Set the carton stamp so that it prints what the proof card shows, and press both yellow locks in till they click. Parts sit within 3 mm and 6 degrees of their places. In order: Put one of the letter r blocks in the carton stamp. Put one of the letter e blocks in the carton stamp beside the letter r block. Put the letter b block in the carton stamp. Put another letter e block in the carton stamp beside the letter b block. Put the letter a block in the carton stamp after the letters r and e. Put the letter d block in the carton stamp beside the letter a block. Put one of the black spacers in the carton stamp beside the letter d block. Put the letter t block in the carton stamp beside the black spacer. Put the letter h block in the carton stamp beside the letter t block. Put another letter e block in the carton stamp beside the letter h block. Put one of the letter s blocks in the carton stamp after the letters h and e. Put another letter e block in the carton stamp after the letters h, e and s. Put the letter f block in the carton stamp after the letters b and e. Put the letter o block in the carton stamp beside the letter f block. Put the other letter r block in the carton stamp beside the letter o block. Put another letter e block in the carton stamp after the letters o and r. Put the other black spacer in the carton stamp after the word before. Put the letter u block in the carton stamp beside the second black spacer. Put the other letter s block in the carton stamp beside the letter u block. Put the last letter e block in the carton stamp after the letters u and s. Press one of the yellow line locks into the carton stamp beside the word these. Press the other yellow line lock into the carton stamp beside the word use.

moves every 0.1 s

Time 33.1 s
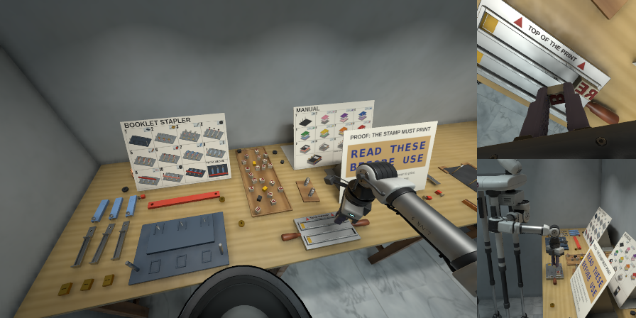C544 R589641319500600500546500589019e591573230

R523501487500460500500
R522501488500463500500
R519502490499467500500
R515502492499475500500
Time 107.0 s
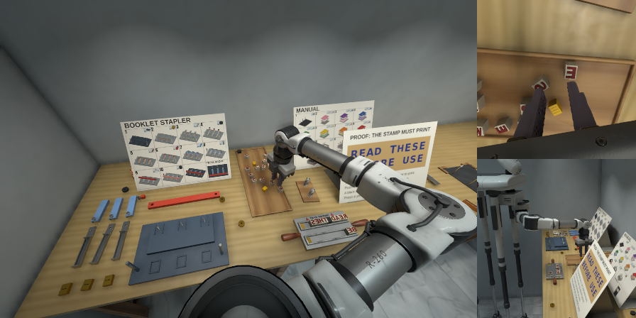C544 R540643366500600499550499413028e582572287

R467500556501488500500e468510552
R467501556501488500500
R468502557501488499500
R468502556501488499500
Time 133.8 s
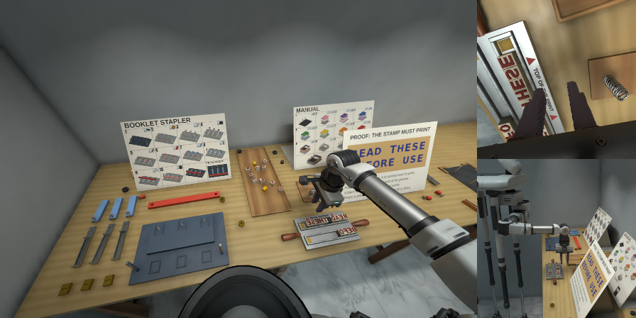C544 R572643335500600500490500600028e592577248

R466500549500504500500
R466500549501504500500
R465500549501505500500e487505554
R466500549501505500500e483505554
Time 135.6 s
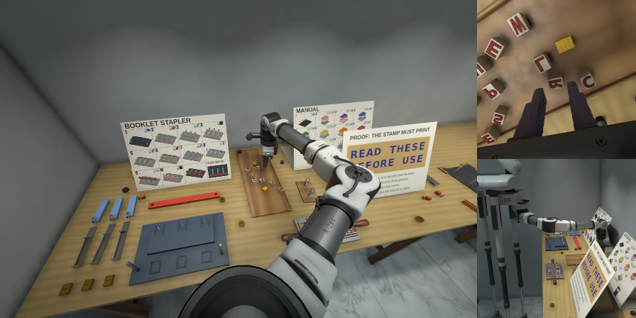C544 R533646393500600500509500600028e566582309

R501506500
R501512500
R500514500
R500512500
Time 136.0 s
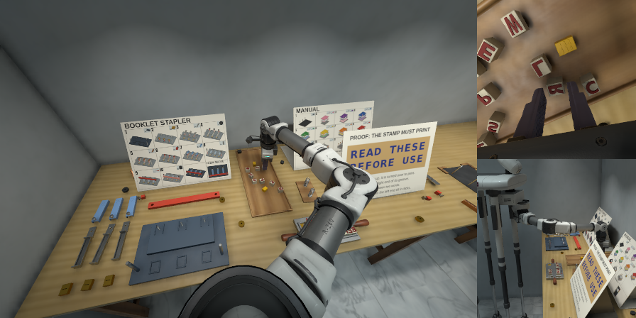C544 R533650393500600500509500600028e566584309

R500508500
R500505500
hold
hold
R500500500500500500472
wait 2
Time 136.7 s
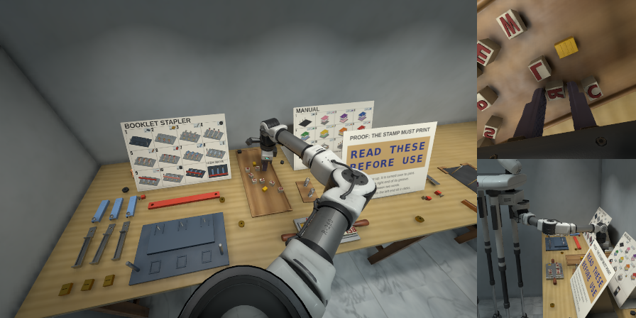C544 R533652393500600500509500600028e566585309

hold
hold
hold
hold
hold
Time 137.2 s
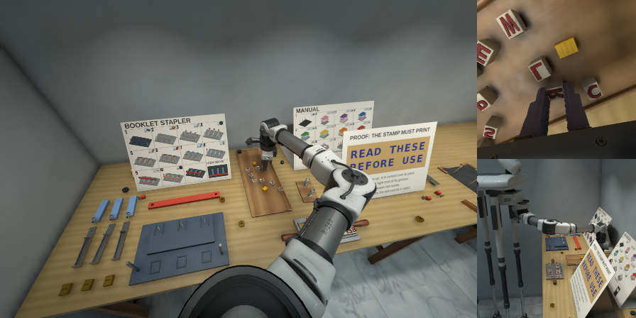C544 R533652393500600500509500600019e566585309

R501495500
R501489500
R500482500
R500480499500502500500
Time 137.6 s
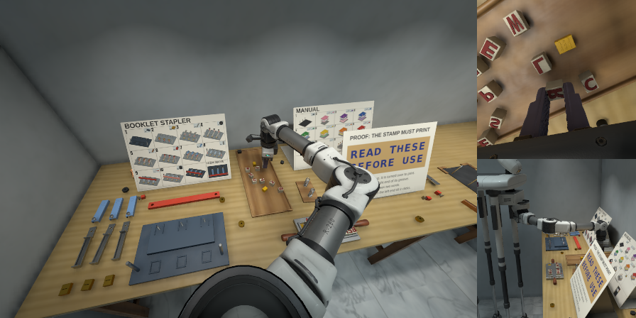C544 R533647393500600500509500600019e566583309

R506484491500510500500
R512490480500520500500
R518493471500529500500
R521493465500534500500
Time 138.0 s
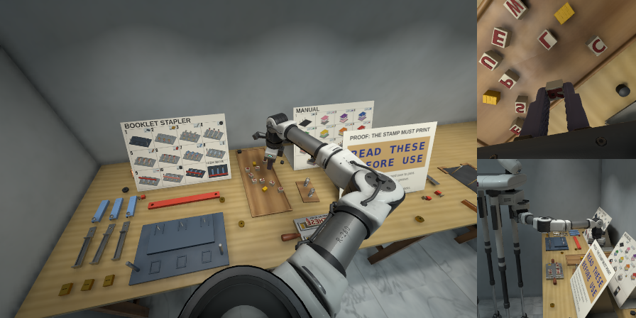C544 R539643383501600501541499591019e573579302

R523495462500537501500
R524497461499539501500
R525498460499540500500
R525499460499540500500
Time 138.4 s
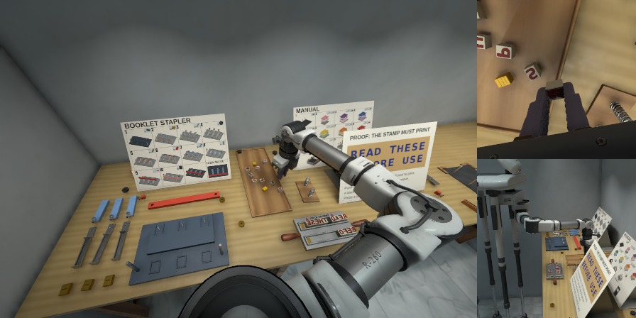C544 R548641369500600500580499560019e583577286

R525499460500539500500e517500459
R524500460500539500500
R524500461500540500500
R525500461500540501500
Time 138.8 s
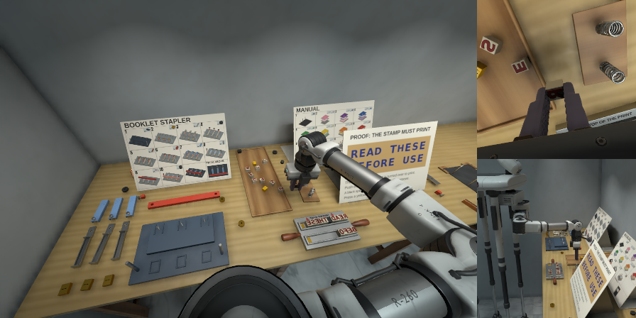C544 R560640350501600501600499498019e590576267

R525500460500539501500
R524500460499539500500
R524500461499539500500
R524501461500540500500
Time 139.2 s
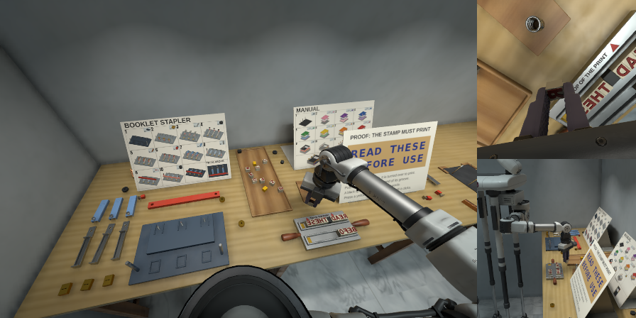C544 R570641332500600501582500443019e592574248

R525501460500540500500e498500455
R525501460499539500500e496501456
R522501464499536500500
R519502468500531500500
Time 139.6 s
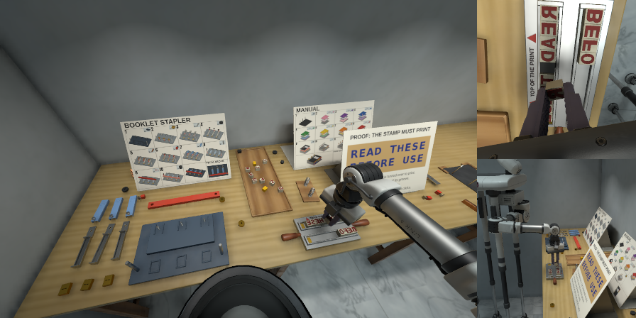C544 R580641316500600500540500408019e590574229

R515502476500524500500
R511502483500517500500
R506501490500510500500
R503501495500505500500
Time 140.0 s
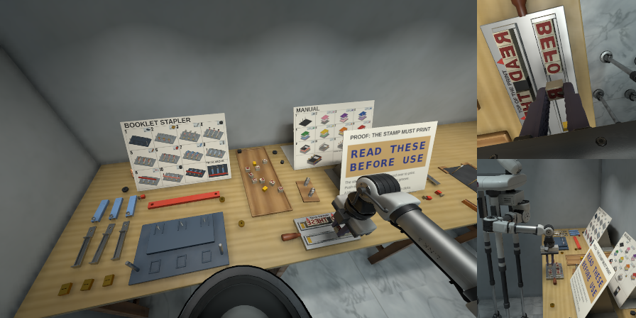C544 R584642310500600501519500402019e588574220

hold
hold
hold
R500506500
R501512500
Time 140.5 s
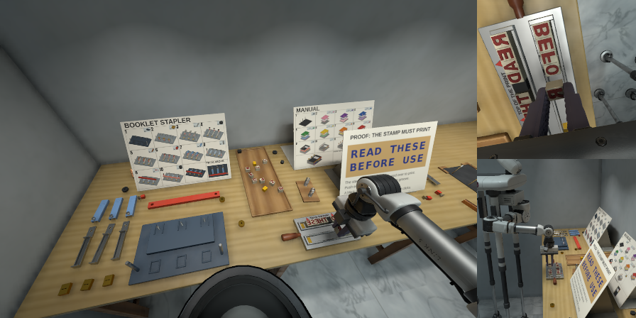C544 R584642310500600500518500402019e588574220

R501514500
R500512500
R501509500
R502506501
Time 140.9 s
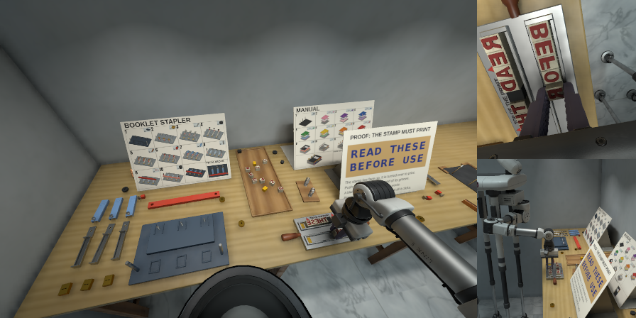C544 R584648310500600500518500402019e589577220

R502504501
R501503500
R500502500
R500501500
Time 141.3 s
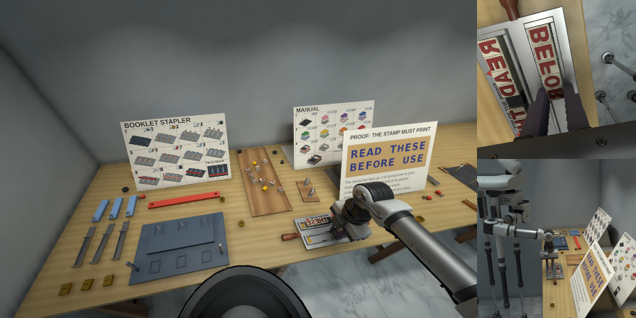C544 R585649310500600500518500402019e589577220

hold
hold
R500501500500500500514
R500501500500500500509
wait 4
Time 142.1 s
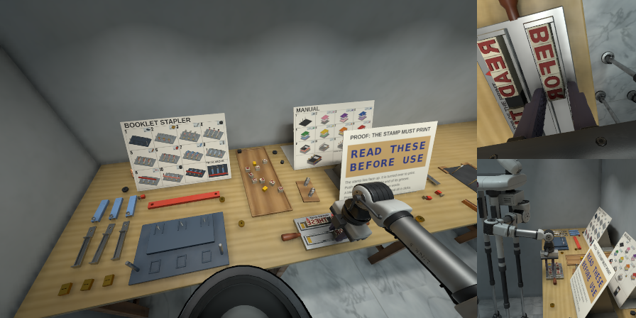C544 R585649310500600500518500402028e589577220

hold
hold
R500495500
R500491500
R500487500
